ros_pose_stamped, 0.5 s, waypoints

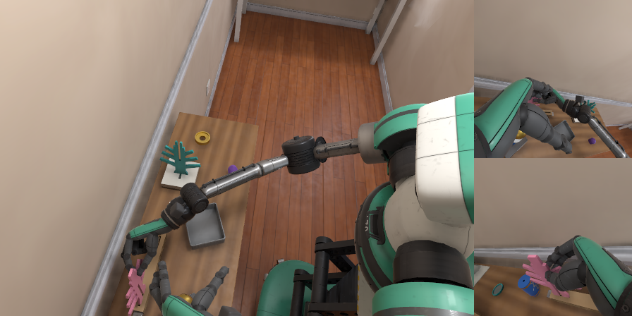R 600 168 174, -7 83 -55, 100 8 0, 1, tips 15 38 124, 24 54 125, 6 55 125, -9 40 59, -20 38 54. L 444 197 376, 10 -89 -45, -98 -17 13, 96, tips 15 12 123, 21 -106 124, 4 -106 125, -13 -107 122, -28 -104 102. Camera 367 396 1016, 8 -60 -80, -97 -24 9
right_pose: {position: {x: 0.6003, y: 0.1678, z: 0.1737}, orientation: {x: -0.596, y: -0.648, z: -0.320, w: 0.349}}
right_gripper: {position: 0.0010}
right_thumb: {thumb_x: 0.0152, thumb_y: 0.0385, thumb_z: 0.1239}
right_index: {index_x: 0.0242, index_y: 0.0544, index_z: 0.1250}
right_middle: {middle_x: 0.0061, middle_y: 0.0546, middle_z: 0.1250}
right_ring: {ring_x: -0.0094, ring_y: 0.0401, ring_z: 0.0586}
right_little: {little_x: -0.0203, little_y: 0.0381, little_z: 0.0542}
left_pose: {position: {x: 0.4443, y: 0.1970, z: 0.3764}, orientation: {x: 0.674, y: -0.521, z: 0.365, w: 0.376}}
left_gripper: {position: 0.0960}
left_thumb: {thumb_x: 0.0150, thumb_y: 0.0120, thumb_z: 0.1231}
left_index: {index_x: 0.0211, index_y: -0.1056, index_z: 0.1242}
left_middle: {middle_x: 0.0040, middle_y: -0.1062, middle_z: 0.1253}
left_ring: {ring_x: -0.0126, ring_y: -0.1069, ring_z: 0.1215}
left_little: {little_x: -0.0281, little_y: -0.1044, little_z: 0.1022}

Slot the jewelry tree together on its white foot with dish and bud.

right_pose: {position: {x: 0.6051, y: 0.1051, z: 0.2375}, orientation: {x: -0.596, y: -0.648, z: -0.320, w: 0.350}}
right_gripper: {position: 0.0000}
right_thumb: {thumb_x: 0.0171, thumb_y: 0.0538, thumb_z: 0.1180}
right_index: {index_x: 0.0222, index_y: 0.0475, index_z: 0.1221}
right_middle: {middle_x: 0.0055, middle_y: 0.0481, middle_z: 0.1220}
right_ring: {ring_x: -0.0096, ring_y: 0.0403, ring_z: 0.0580}
right_little: {little_x: -0.0198, little_y: 0.0380, little_z: 0.0544}
left_pose: {position: {x: 0.4441, y: 0.1968, z: 0.3765}, orientation: {x: 0.674, y: -0.521, z: 0.366, w: 0.376}}
